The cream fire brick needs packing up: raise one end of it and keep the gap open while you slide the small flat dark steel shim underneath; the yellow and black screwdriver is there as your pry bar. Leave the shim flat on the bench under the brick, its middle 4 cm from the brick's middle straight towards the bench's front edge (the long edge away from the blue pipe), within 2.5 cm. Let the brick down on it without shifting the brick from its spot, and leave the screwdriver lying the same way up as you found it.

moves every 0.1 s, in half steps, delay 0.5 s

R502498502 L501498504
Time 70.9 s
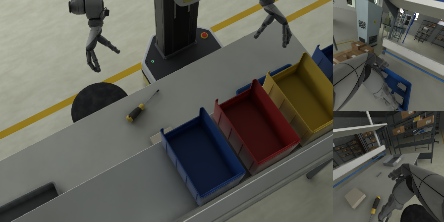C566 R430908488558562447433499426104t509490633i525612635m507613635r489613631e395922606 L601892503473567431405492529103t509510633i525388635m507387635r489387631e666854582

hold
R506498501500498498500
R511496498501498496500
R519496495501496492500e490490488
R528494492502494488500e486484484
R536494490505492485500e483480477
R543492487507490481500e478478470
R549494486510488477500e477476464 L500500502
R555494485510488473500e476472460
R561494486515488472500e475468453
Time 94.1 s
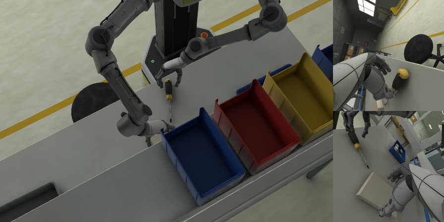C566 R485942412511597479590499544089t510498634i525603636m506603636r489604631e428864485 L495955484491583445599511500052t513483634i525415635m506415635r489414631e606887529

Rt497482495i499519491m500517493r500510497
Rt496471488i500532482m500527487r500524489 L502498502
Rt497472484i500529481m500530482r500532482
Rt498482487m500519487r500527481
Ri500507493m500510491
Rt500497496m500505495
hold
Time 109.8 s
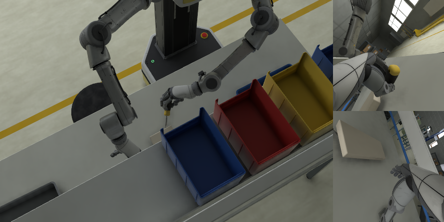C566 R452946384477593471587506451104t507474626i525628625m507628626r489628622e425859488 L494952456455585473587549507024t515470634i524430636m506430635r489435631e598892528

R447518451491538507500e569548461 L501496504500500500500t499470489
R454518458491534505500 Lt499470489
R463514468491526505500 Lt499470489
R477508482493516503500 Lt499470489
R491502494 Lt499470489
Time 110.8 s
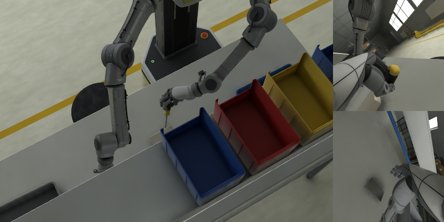C566 R427956362459589480546501411104t507474626i525628625m507628626r489628622e446873474 L494949455456587480588547511024t515470634i524430636m506430635r489435631e593884526

Lt499470489
Lt499470489
L501498506t499470489
Lt499470489
Lt499470489
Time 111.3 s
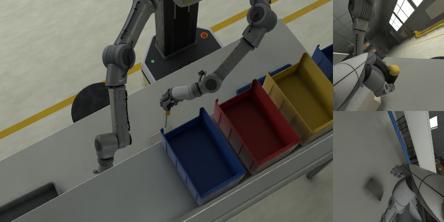C566 R427957362458588480546502411104t507474626i525628625m507628626r489628622e447874474 L494949455456587480588547511024t515470634i524430636m506430635r489435631e593884526

Lt499470489
Lt499470489
Lt499470489
Rt500502501i498498502m499492502r500499501 Lt499470490
Rt501506503i496493505m498461500r498481503 Lt499470490
Rt501512505i493486508m499432480r498435492 Lt498470489
Rt502513506i494485508m501436459r500423465 Lt498470489i499518494m500509497
Rt501510504i496492504m501464462r502446449 Lt498470489
Rm501489479r502481462 Lt498470489
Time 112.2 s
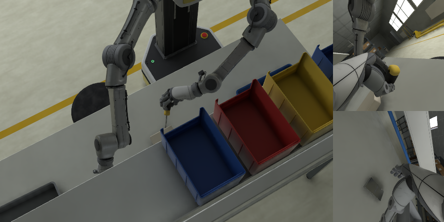C566 R427956362458588480546502411104t507474626i525628625m507628626r489628622e446874474 L494949455456587480588547511024t515470634i524430636m506430635r489435631e593884526

Rm501498493 Lt498470489
Rm500499494r501500494 Lt498470489
R503496509t501504501i500498501m500499496 Lt498470489
R501500508t501508501i499495501 Lt499470489
R499504508t502510501i500492501 Lt499470489
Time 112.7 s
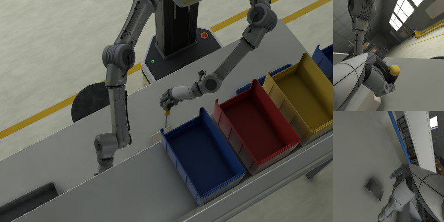C566 R427956362458588480546502411075t509489633i517612634m506549587r488544581e446874474 L494949455456587480588547511024t515470634i526430636m507430635r489435631e593884526

R495508505t502510500i500491500 Lt499470489
R493512503t502510499i500490499 Lt499470489
R493516505t502510496i500491497 Lt499470489
R495516507t502510493i500491494 L501496504t499470489
R499514508t503509490i500491491 Lt499470489
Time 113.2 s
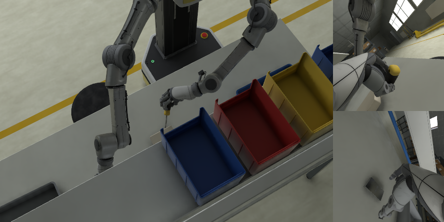C566 R426957362458588480546502411061t510498634i516604636m507547580r490544571e446875474 L494949455456587480588547511024t515470634i526430636m507430635r489435631e593884526

R503512509t501504495i500495494 Lt499470489
R505514509t501503496i500496495 Lt499470489
R505510509t501502498i500497497 Lt499470489
R502510511 Lt499470489
R503506509t500500501 Lt499470489
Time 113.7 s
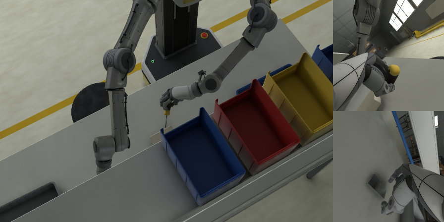C566 R424962361458588480546502411038t513514628i516589631m507547580r490544571e446881474 L494949455456587480588547511024t515470634i526430636m507430635r489435631e593884526

R505504509t500503503i501495499m500500499r500500499 Lt499470489
R503502509t500499501i500499500m500501500r500500501 Lt499470489
Rt500501500i500499500m500501500r500500501 Lt499470489
Rt500501497i499502500m500500501 Lt499470489
Ri499503500 Lt499470489
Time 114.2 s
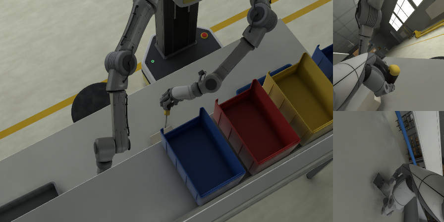C566 R424966361458588480546502411030t514518622i517582624m507547580r490544571e447885474 L494949455456587480588547511024t515470634i526430636m507430635r489435631e593884526

Lt499470489
Ri500499501 Lt499470489
Rt500504501i500496501 Lt500470489
Rm500500499 Lt500470489
Rt501504500i501495500 Lt500470489
Rt501504500i501495500 Lt500470489i497518493
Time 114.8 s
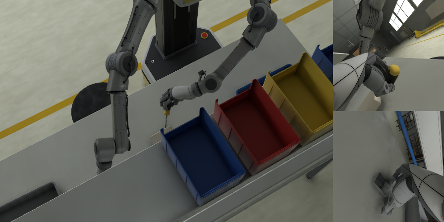C566 R424967361458588480546502411028t515520622i517581623m507547581r490544572e448888473 L494949455456587480588547511024t515470634i526430636m507430635r489435631e593884526

Rt500500499i501495500 Lt500470489
R504498511t500499500i501495500 Lt500470489
Ri501495500 Lt500470489
Ri501495500 Lt500470489
R502498511t500502500i500498499r500500499 Lt500470489
Rt501507499i501494498m500500498r500500497 Lt500470489
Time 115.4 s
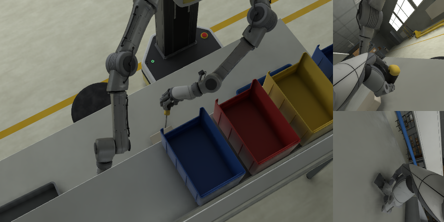C566 R424967361458588480546501411020t515525622i517576624m507547580r490544572e448888473 L494949455456587480588547511024t515470634i526430636m507430635r489435631e593884526

Rt501511498i502490496m500500496 Lt500470489
Rt501511497i502489496r500500497 Lt500470489
Rt501511497i502488496m500500497r500500497 Lt500470489
Rt501511498m500500497r500500497 Lt500470489
Rt501511498m500500497r500500497 Lt500470489
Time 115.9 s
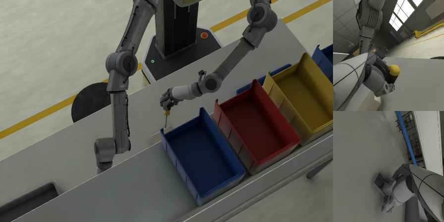C566 R424967361458588480546501411019t515524622i518573623m507547580r490544571e448887473 L494949455456587480588547511024t515470634i526430636m507430635r489435631e593884526

Rt501511498m500500497r500500497 Lt500470489
Rt501511498m500500497r500501497 Lt500470489
Rt501511498m500500497r500501497 Lt500470489
Rt501511498m500500497 Lt500470489
R506498511500500498500t501511497m500501498r499501498 Lt500470489
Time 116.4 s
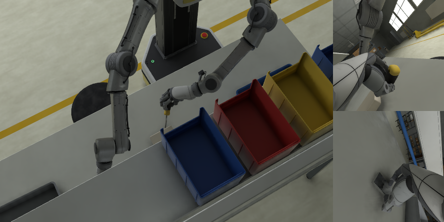C566 R424967361458588480546502411016t516527622i518572623m507547574r490544566e448887473 L494949455456587480588547511024t515470634i526430636m507430635r489435631e593884526

R510496516501500496500t501511497m500501498 Lt500470489
R517496523503500492500t501511497r500502499 Lt500470489
R525494530506500487500t501511498 Lt500470489
R536494538511500480500t501511498 Lt501470489
R546494544515500472500t501511498 Lt501470489
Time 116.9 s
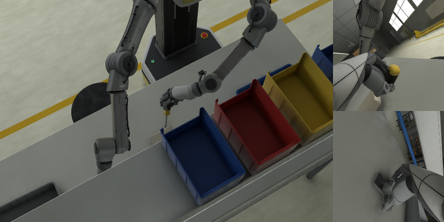C566 R424967361458588480546502411016t516527622i518572623m507547569r489545562e448887473 L494949455456587480588547511024t515470634i526430636m507430635r489435631e593884526

R549494548515500468500t500510498i501490497 Lt501470489
R549494548517500468500t501511497i502489496 Lt501470489
R551494549517498468500t501511497 Lt501470489
R551496547518498466500t500511498 Lt501470489
R549496546518500466500t500511498e489510506 Lt501470489e490502498
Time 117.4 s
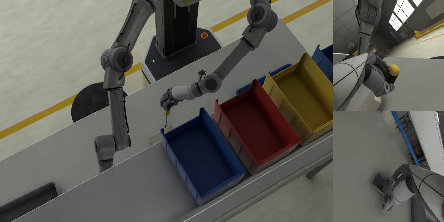C566 R430967366468594486546502411017t516527622i518571623m507548568r489547560e443882475 L494949455456587480588547511024t515470634i526430636m507430635r489435631e593884526

R549498546518500466500t500511497e493512505 Lt501470489
R551500547517500468500t500511497 Lt501470489
R549500548517500468500t500511497 Lt501470489
R549500546518500466500t500511497 Lt501470489
R549502546518498466500t500511497e486538510 Lt501470489
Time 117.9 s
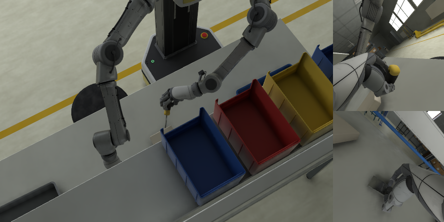C566 R444967378496600499547502412016t516527622i518571623m507548568r489547560e435879479 L494949455456587480588547511024t515470634i526430636m507430635r489435631e593884526

R547502546519498469500t500511497e486544510 Lt501470489
R544502544517500470500t500511498e484548512 Lt501470489
R537502536514500474500t500510498e491546509 Lt501470489
R526502528511500482500t501511498e495540505 Lt501470489
R516502517506500489500t501511497e502528502 Lt501470489
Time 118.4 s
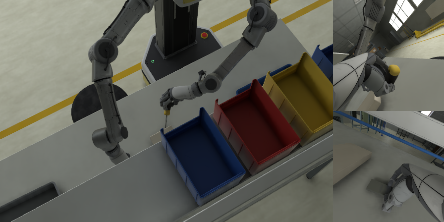C566 R457966389524596514547501412016t516527622i519571623m507548568r489547560e430879482 L494949455456587480588547511024t515470634i526430636m507430635r489435631e593884526

Rt501511497e509518493 Lt501470489
Rt501511498 Lt501470489
Rt501511498 Lt501470489
R501496504t501511498 Lt501470489
Rt501511497 Lt501470489
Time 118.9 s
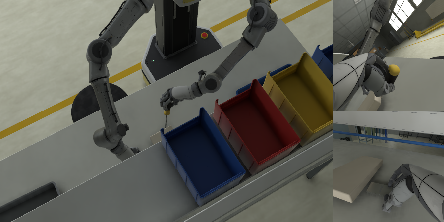C566 R467966397543587525548501412016t516527622i519571623m507548568r489547560e424887486 L494949455456587480588547511024t515470634i526430636m507430635r489435631e593884526

Rt501510497 Lt501470489
R500498502 Lt501470489
Rt501509498i501491497 Lt501470489
Rt500504499i500496499 Lt501470489
Rt500499500i500501500 Lt502470489
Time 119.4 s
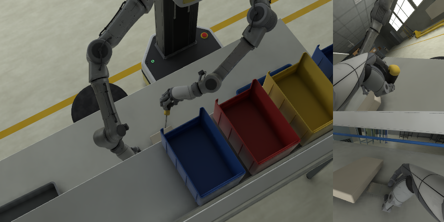C566 R468966398544586525548501412016t516527622i519571623m507548568r489547560e424888486 L494949455456587480588547511024t515470634i526430636m507430635r489435631e593884526

Lt502470489
Rt500499500i500502500 Lt502470489
Rt500498500 Lt502470489
Rt500497500i500503500 Lt502470489
Rt499494500i499507500m500499503r500499502 Lt502470489
Ri498507500m500499506r500498506 Lt502470489
R501496504t500498500m500498508r500497507 Lt502470489
Rm500500507r500498507 Lt502470489
R498498502498500502500m500500506r500499505 Lt502470489
R492500499497500506500 Lt502470489
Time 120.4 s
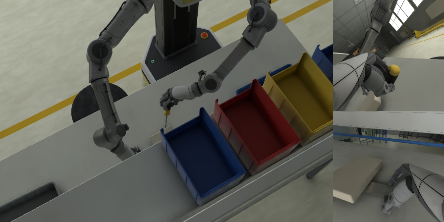C566 R468966397544586525548501412021t515524622i518574623m507548568r489547560e424888486 L494949455456587480588547511024t515470634i526430636m507430635r489435631e593884526

R483500493494500511500 Lt502470489
R475496490493500515500r500500501 Lt502470489
R474496488492500515500 Lt502470489
R474496488491500517500 Lt502470489
R477496490492500515500 Lt502470489
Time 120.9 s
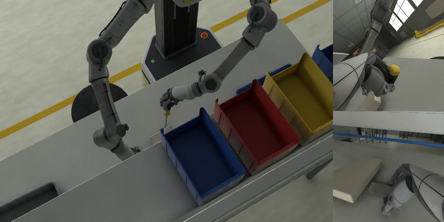C566 R467967397543587524548501412026t515521622i517580623m507547579r489543570e424888486 L494949455456587480588547511024t515470634i526430636m507430635r489435631e593884526

R483496493494500511500 Lt502470489
Lt502470489
R500496502498500502500 Lt502470489
Lt502470489
Lt502470489
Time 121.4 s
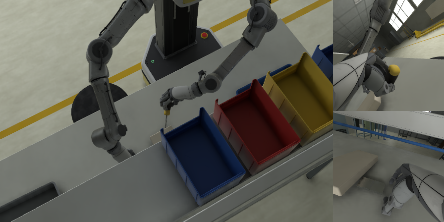C566 R460967393532593519548502412026t515521622i517580623m507547580r489543571e424886486 L494949455456587480588547511024t515470634i526430636m507430635r489435631e593884526

Lt502470489
Lt502470489
Lt502470489
Lt502470489
R501496504 Lt502470489
Lt503470489
Lt503470489
Lt503470489m500510496
R501496504t500502500i500497500 Lt503470489
R503496505500500498500t501506500i501494500 Lt503470489
R505496505t501509500i501491500 Lt503470489
